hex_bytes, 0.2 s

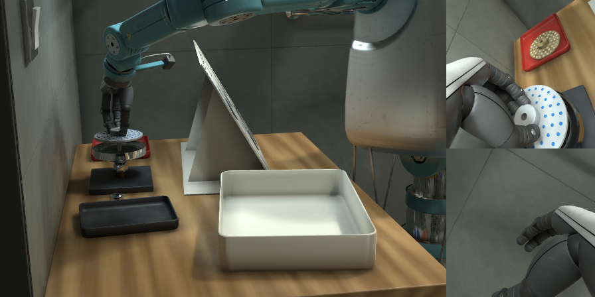R 369 415 1939, -36 84 41, -21 -50 84, 70, tips 15 4 125, 21 89 125, 4 90 125. L -223 343 1450, 0 100 0, 49 0 -87, 26, tips 15 -27 124, 22 -68 125, 4 -69 125. Base. Camera 465, -1 26 97, 100 2 0

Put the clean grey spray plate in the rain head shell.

8008008008008008004608008008008008008008008008008007FE824800800800E1F800800800800800800800800800800800800
